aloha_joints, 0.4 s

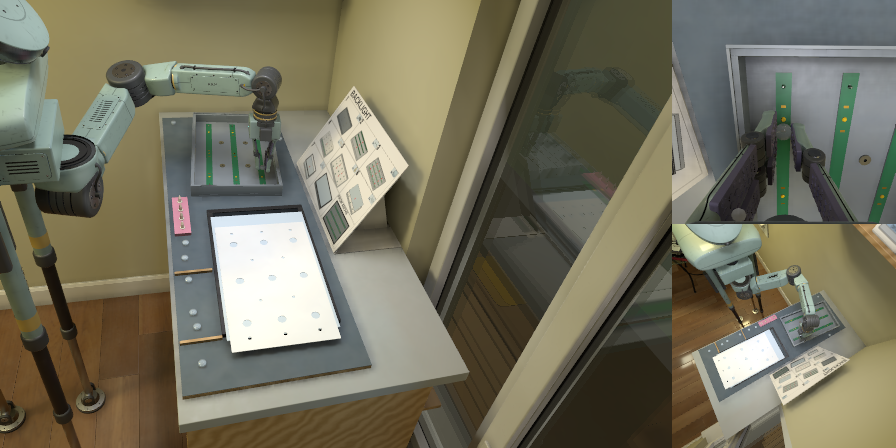R joints -71 106 81 95 -107 -98 71, 704 189 70, 0 0 -100, -99 13 0, 14. Torso joints 619. Base. Camera 396 -1060 913, 32 71 -63, 94 -31 13
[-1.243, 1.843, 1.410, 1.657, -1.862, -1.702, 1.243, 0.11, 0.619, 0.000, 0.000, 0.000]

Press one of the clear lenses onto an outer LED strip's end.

[-1.244, 1.834, 1.418, 1.668, -1.850, -1.694, 1.237, 0.06, 0.618, 0.000, 0.000, 0.000]
